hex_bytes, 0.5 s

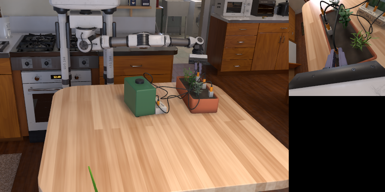R 354 611 1786, -4 64 -77, -100 -2 4, 12. Base. Camera 737, 2 40 92, 100 -4 0

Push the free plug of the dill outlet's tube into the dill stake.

8067FF7C8800800800B8A800800800
